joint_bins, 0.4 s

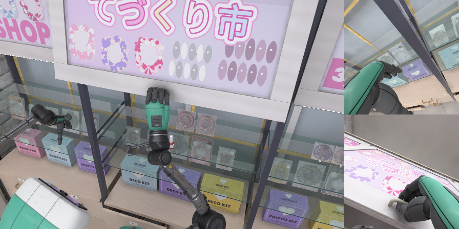R joints 67 54 -11 130 11 -46 48, 405 -240 479, 98 8 19, -20 5 98, 0, tips 15 46 122, 20 58 125, 4 50 124, -12 50 120, -28 59 109. L joints 120 45 -100 83 87 -74 38, 589 218 110, -1 0 -100, -100 0 1, 96, tips 15 12 123, 21 -106 124, 4 -106 125, -13 -107 122, -28 -104 102. Torso joints 451. Camera -388 -349 965, 81 4 -59, 6 -100 1

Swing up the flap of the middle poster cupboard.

192 129 115 135 172 80 121 0 128 128 128 128 128 128 128 128 128 128 128 128 128 128 128 128 128 128 128 128 128 128 255 128 128 128 128 128 128 128 128 128 128 128 128 128 128 128 128
